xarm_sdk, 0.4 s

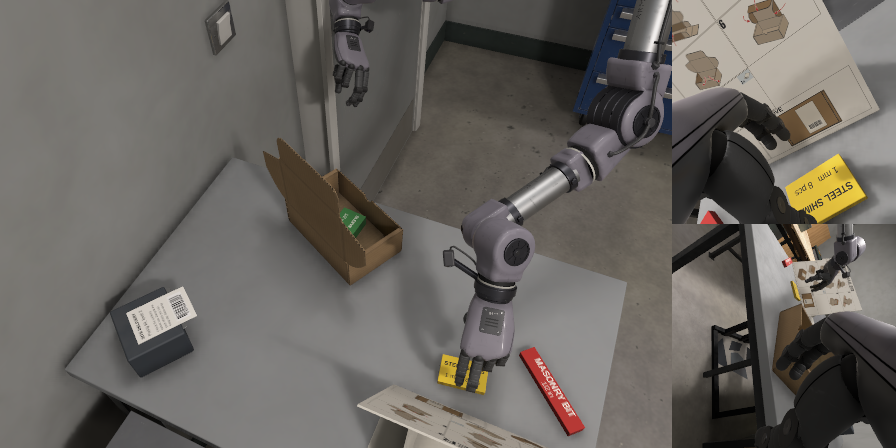R 481 -106 117, 44 23 -87, -18 97 17, 58, tips 15 11 124, 24 83 125, 5 83 125, -11 40 66, -27 38 60. L 484 598 82, 0 0 -100, -54 -84 0, 75, tips 14 -2 124, 25 -91 125, 5 -92 126, -11 -40 66, -27 -38 59. Base. Camera 785 963 1012, -14 -61 -78, -96 29 -5
right.set_servo_cartesian([480.9, -105.7, 116.7, 169.1, 27.6, -174.8])
right.set_gripper_position(511)
right.move_thumb(14.6, 10.6, 124.4)
right.move_index(23.8, 83.2, 125.4)
right.move_middle(5.0, 83.4, 125.4)
right.move_ring(-11.3, 40.2, 66.2)
right.move_little(-27.1, 37.8, 59.6)
left.set_servo_cartesian([484.1, 598.1, 82.4, 179.8, 0.0, -32.9])
left.set_gripper_position(665)
left.move_thumb(14.5, -1.6, 124.3)
left.move_index(24.6, -91.3, 125.4)
left.move_middle(5.0, -92.0, 125.7)
left.move_ring(-11.3, -40.1, 66.0)
left.move_little(-27.1, -37.8, 59.2)
base.move(0.0, 0.0, 0.0)

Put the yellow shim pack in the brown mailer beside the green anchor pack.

right.set_servo_cartesian([481.0, -105.9, 116.8, 169.1, 27.6, -174.8])
right.set_gripper_position(514)
right.move_thumb(14.7, 10.5, 124.4)
right.move_index(24.0, 83.0, 125.4)
right.move_middle(5.0, 83.2, 125.4)
right.move_ring(-11.3, 40.4, 66.1)
right.move_little(-27.3, 37.7, 59.7)
left.set_servo_cartesian([483.7, 596.6, 33.3, 180.1, 0.3, -32.8])
left.set_gripper_position(667)
left.move_thumb(14.5, -1.4, 124.3)
left.move_index(25.1, -91.4, 125.4)
left.move_middle(5.0, -92.2, 125.8)
left.move_ring(-11.4, -40.1, 66.0)
left.move_little(-27.1, -37.7, 59.2)
base.move(0.1, 0.2, 0.0)
